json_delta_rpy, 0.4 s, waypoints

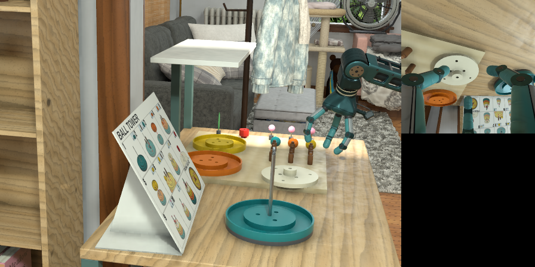R 388 -114 129, 36 1 -93, 65 72 26, 80, tips 0 -48 152, 42 24 152, -42 24 152. Base. Camera 1294 1225 585, -35 -90 -27, -93 36 3

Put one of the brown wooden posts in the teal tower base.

{"arm": {"position": {"x": -0.1, "y": -1.4, "z": 0.0}, "thumb": {"thumb_x": 0.0, "thumb_y": 0.7, "thumb_z": 0.1}, "index": {"index_x": 0.3, "index_y": 0.3, "index_z": -0.2}, "middle": {"middle_x": -0.3, "middle_y": 0.3, "middle_z": -0.2}}, "base": {"forward": 0.2, "left": 0.0, "turn_left": -11.3}}
